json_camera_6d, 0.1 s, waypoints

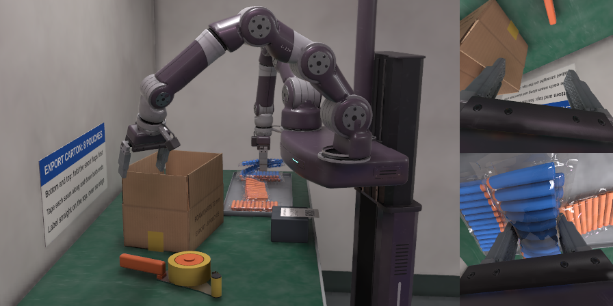R 128 48 2239, 0 97 24, -3 24 -97, 62. L -221 38 1456, -24 80 54, -82 14 -56, 94. Base. Camera 658, 0 -97 -23
{"right": {"position": [0.128, 0.048, 2.239], "rotation": [1.000, 0.008, -0.030, -0.031, 0.243, -0.970], "gripper": 0.062}, "left": {"position": [-0.221, 0.038, 1.456], "rotation": [0.527, 0.577, -0.624, -0.816, 0.138, -0.561], "gripper": 0.094}, "base": [0.000, 0.000, 0.000]}

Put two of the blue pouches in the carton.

{"right": {"position": [0.073, 0.013, 2.194], "rotation": [0.965, -0.072, 0.254, 0.264, 0.232, -0.936], "gripper": 0.062}, "left": {"position": [-0.221, 0.038, 1.456], "rotation": [0.523, 0.579, -0.625, -0.818, 0.138, -0.558], "gripper": 0.094}, "base": [0.000, 0.000, 0.000]}
